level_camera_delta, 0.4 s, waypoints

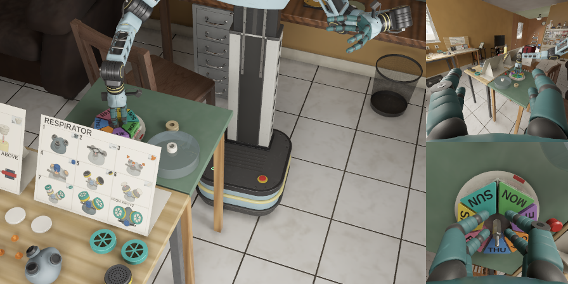R -348 1381 1484, -1 100 0, 11 0 -99, 25, tips 19 -20 131, 19 20 131, -19 20 131, -19 -21 131. L 405 1010 1475, -94 7 -33, -33 2 94, 112, tips 19 66 131, 19 -66 131, -19 -66 131, -19 66 131. Base. Camera 1451, 0 71 70, 100 0 0

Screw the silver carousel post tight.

R490500516500380500501i500501500m500500500r500500500 L500500501500500500500 B500500500
